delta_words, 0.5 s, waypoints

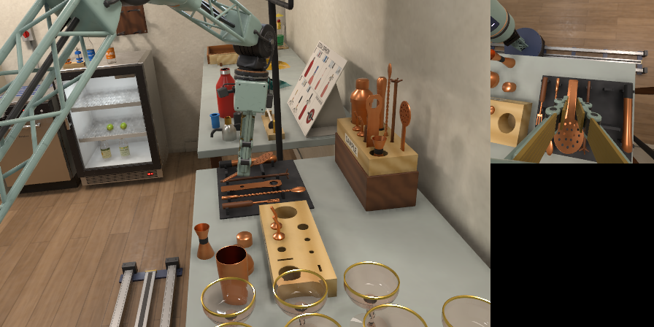R -47 526 1099, -16 98 -13, -5 12 99, 21. Camera 613, -4 43 90, 100 8 0

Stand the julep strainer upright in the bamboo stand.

R right 81 up 48 near 166 tipaway 1 tipright 36 close 13
